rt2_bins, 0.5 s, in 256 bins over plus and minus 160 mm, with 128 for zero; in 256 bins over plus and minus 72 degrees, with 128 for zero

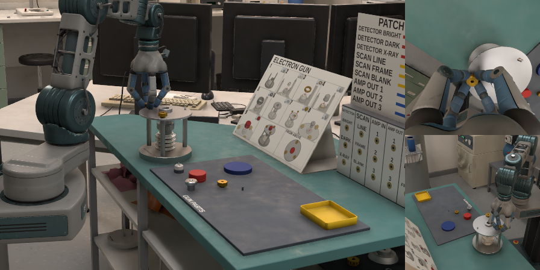R 365 433 158, 0 0 -100, 12 -99 0, 21, tips 0 -21 156, 19 0 157, 0 19 157, -20 0 157. Base. Camera 217 -1446 625, 16 94 -29, 99 -16 2

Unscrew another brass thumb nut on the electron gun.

0 128 129 128 128 128 225 247 128 130 127 126 128 127 128 125 127 132 128 126 128 128 128
